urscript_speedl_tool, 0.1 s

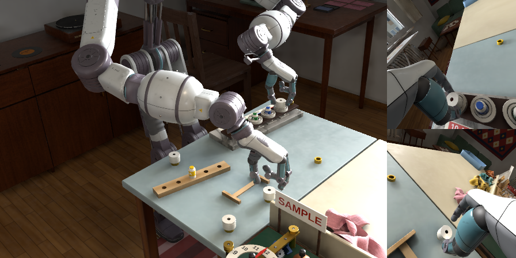R 169 823 1086, 0 100 -1, 89 -1 -45, 32, tips 21 21 153, 21 94 155, 9 54 93. L 282 812 1564, 0 100 1, -96 0 28, 17, tips 25 -30 153, 25 -80 155, 9 -54 83. Base. Camera 1673, -3 51 86, 100 6 0

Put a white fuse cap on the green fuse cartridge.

speedl(in_tool([-0.001, -0.003, 0.004, 0.00, 0.00, 0.00]), a=5) # right
rq_move(186) # right
set_thumb([0.000, 0.000, 0.000]) # right
set_index([0.000, 0.000, 0.000]) # right
set_middle([0.000, 0.000, 0.000]) # right
speedl(in_tool([0.000, 0.000, 0.000, 0.00, 0.00, 0.00]), a=5) # left
rq_move(250) # left
set_thumb([0.000, 0.000, 0.000]) # left
set_index([0.000, 0.000, 0.000]) # left
set_middle([0.000, 0.000, 0.000]) # left
set_base([0.000, 0.000, 0.00])
